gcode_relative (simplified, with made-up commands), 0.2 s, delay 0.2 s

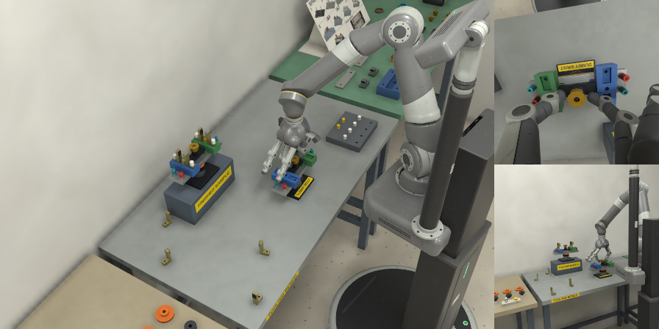R 471 118 142, 0 -2 -100, -1 100 -2, 39, tips 0 -32 176, 30 124 157, 0 30 178, -30 125 157. Base. Camera -455 1213 1494, 53 -49 -69, -72 -69 -6

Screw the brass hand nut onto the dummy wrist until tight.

G91 G1 X0.4 Y0.3 Z0.2 A0.1 B0.2 C16.5 S27.9
M100 (thumb) 0.0 3.0 0.0
M100 (middle) 0.0 -2.6 0.0
